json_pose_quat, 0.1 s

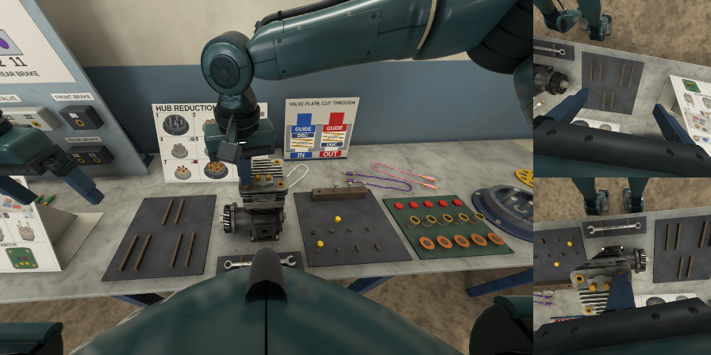R 370 44 1052, 0 0 -100, -20 98 0, 0. L 301 356 1079, 0 0 -100, 0 100 0, 110. Base. Head 0 46. Camera 110 0 1322, 70 0 -72, 0 -100 0
{"right": {"position": [0.370, 0.044, 1.052], "rotation": [0.001, 0.103, -0.995, -0.001], "gripper": 0.000}, "left": {"position": [0.301, 0.356, 1.079], "rotation": [0.001, 0.000, -1.000, 0.001], "gripper": 0.110}, "base": [0.000, 0.000, 0.000], "head": [-0.002, 0.800]}

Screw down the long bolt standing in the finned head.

{"right": {"rotation": [0.001, 0.344, -0.939, -0.001]}, "head": [-0.003, 0.798]}
